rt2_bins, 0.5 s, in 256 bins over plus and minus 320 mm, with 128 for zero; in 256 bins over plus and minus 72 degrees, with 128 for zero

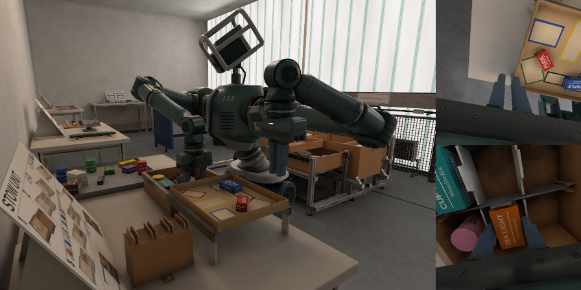R 304 106 840, -1 0 -100, -100 10 1, 46. L 303 447 985, 0 0 -100, -10 -100 0, 12. Base. Camera 769 824 1169, -60 -77 -21, -79 62 -1

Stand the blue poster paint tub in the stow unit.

0 132 117 156 128 128 122 149 128 128 128 128 128 128 226 128 128 128
